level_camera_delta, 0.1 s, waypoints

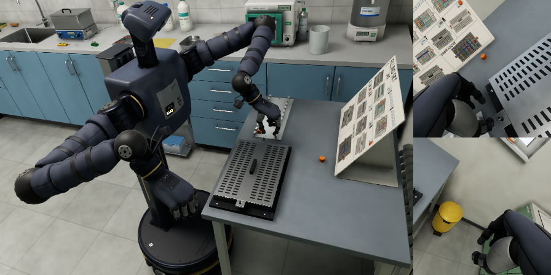R -131 624 505, 0 100 0, 86 0 -52, 5, tips 15 33 124, 16 61 125, 6 44 74, -10 40 66, -21 39 59. L 147 753 960, 0 100 1, -92 0 39, 15, tips 15 -26 125, 15 -68 125, 6 -43 74, -10 -40 66, -21 -39 59. Base. Camera 1707, -8 61 79, 99 13 0

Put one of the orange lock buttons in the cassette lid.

R501500501500499500501t500500500i500500500m500501499r500501499l500500500 L498495506500509500501t500501500i500500500m500501499r500500500l500500500 B499500500
